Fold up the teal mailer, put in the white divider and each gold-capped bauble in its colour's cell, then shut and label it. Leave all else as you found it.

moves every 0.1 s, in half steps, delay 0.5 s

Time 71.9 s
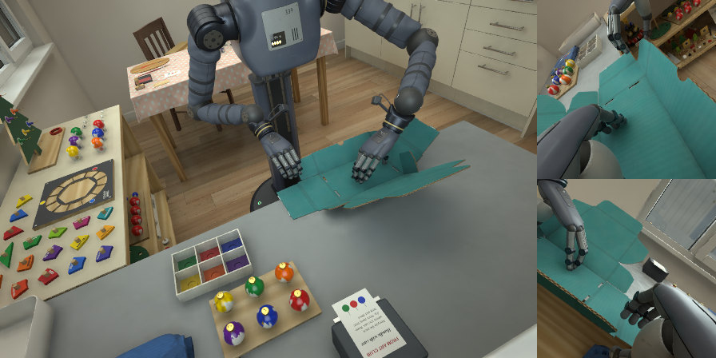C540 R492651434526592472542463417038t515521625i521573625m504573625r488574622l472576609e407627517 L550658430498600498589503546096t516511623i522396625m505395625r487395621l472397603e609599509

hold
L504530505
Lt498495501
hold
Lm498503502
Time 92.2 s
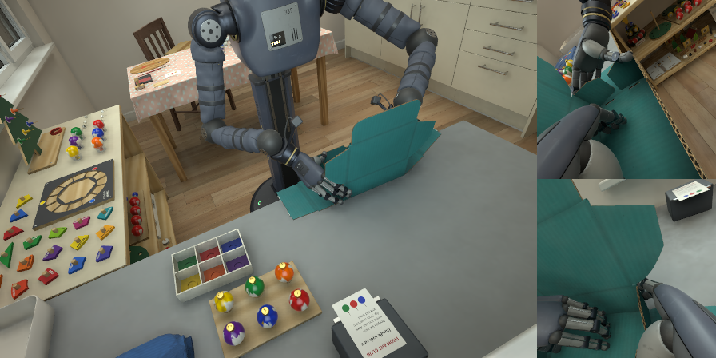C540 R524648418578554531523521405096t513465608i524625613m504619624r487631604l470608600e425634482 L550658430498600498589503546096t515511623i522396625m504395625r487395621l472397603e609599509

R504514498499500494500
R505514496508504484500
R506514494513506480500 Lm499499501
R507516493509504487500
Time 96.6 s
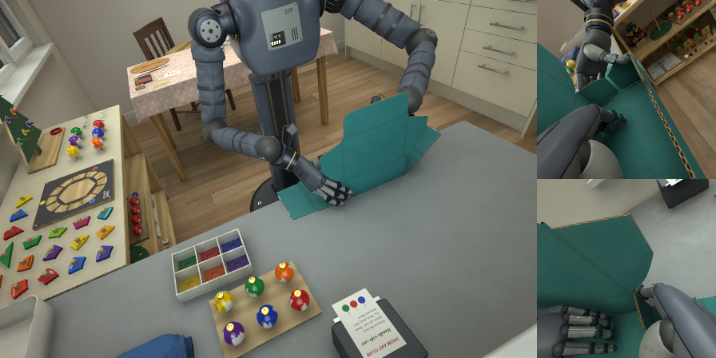C540 R526647418584542534522530407096t506468609i521617619m504618623r487631604l472610599e426634483 L550658430498600498589503546096t514511623i522396625m504395625r487395621l472397603e609599509

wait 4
L503518502t499494501i499502501m500503502r500501500l500501500
L503502502i499501501
R502522497 L503482499
L499460494t500499501l500501501
L487434484t501503501m501500499
L479422474503500499500t502504500l500500501
L481426463504502501500m500499499l500499499
L493440457
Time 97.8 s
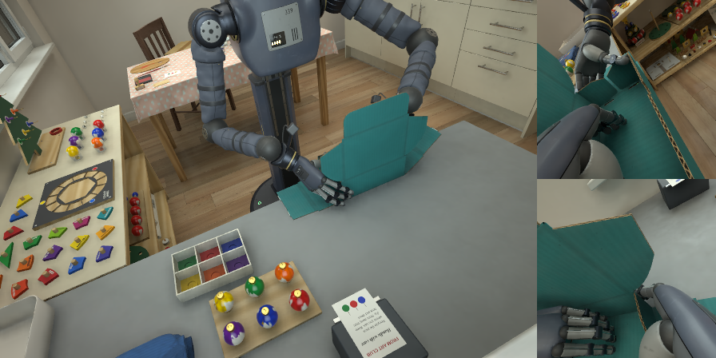C540 R526647418584542533522530407096t506468609i522617619m504618623r487631604l472609599e426635483 L550656431498600499589502546093t513506623i521397625m504397627r487396621l472398603e610599509

L501464462503500499500
L506484473l498497499
Rl498498501 L505494489l497495498
L501492506499498502500l496496498
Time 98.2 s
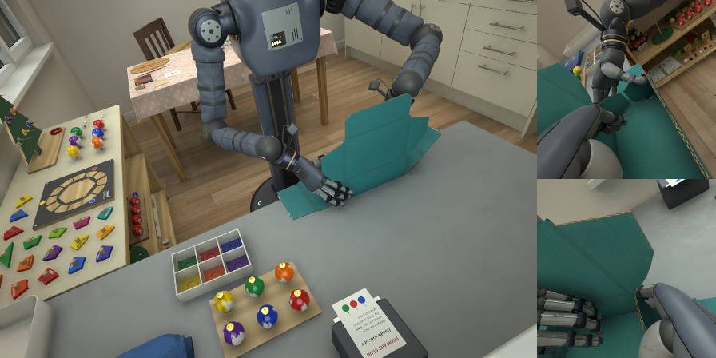C540 R526647417584542533522530407096t506468609i522617619m504618623r487631604l472609599e426634483 L547641427499600500589501546096t515509624i521398625m504397626r487396621l472400604e610594503

Rl497498501 L507480529497496505500l495495498
Ri499496502l494501500 L517466553494494508500e542484560
Rl490504497 L549454574493488514500
Rl488504498 L578450584489484519500l501501500
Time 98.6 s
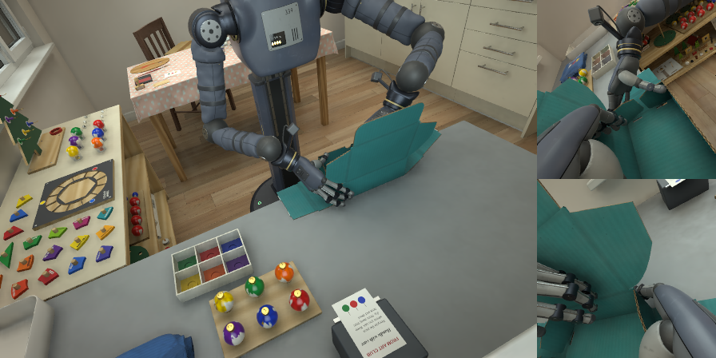C540 R526647417584542533521530407096t507468609i523620618m504618623r487631604l473609599e426634483 L547635422499600502589500545096t515509624i521398625m504397626r487396621l475400604e608592498

L605460580488482521500l502502501
Rl496501500 L621474572488484521500
Rl495500500 L631482564487484520500l501502501
Rl494500500 L632490562485484522500l500501500
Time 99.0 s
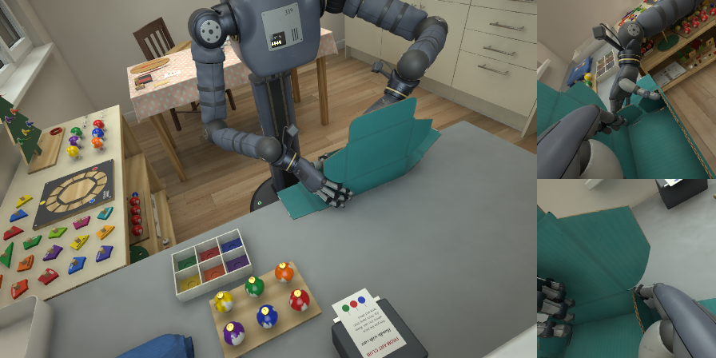C540 R526648417584542533521531407096t508468610i523617619m504618623r487631604l474607600e426634483 L551628432494600497587507549096t515509624i521398625m504397626r487396621l470395602e616589511

Rl492499501 L629510558484484520500
Rl491495504 L625532551483484522500l500501501
Rl490492506 L610556538483484522500e495476543
L593570527482484519500l500501501e494508516
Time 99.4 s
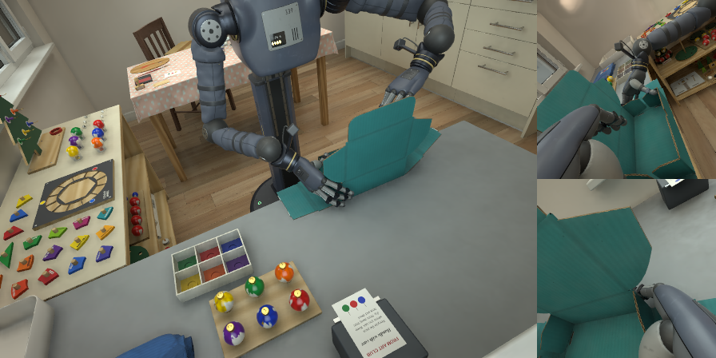C540 R526648417584542533521531407096t508468610i523617619m504618623r487631604l474608599e426634483 L575621448480597485577525558096t515509624i521398625m504397626r487396621l472398603e625579542

L570564518486488514500l500499499e492532504
Rl497503498 L547548512489492509500e491538503
Rl497507495 L523524506494496506500
Rl496509493
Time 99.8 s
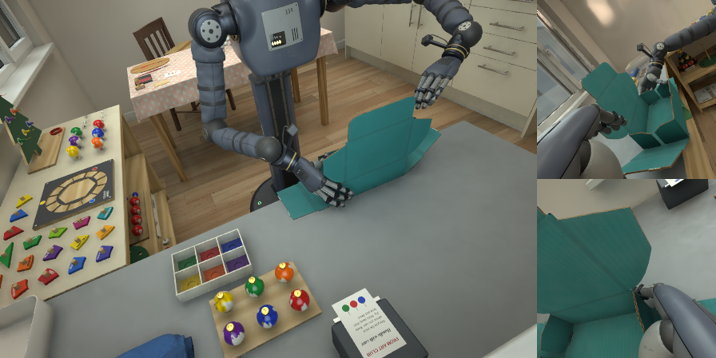C540 R526648417584542533521530407096t508468610i522616619m504618623r487631604l473607600e426634483 L600625459467590470565544562096t515509624i521398625m504397626r487396621l472399604e625569559

Rl493510492 L499502497
Rl490507494
Rl488502499
hold
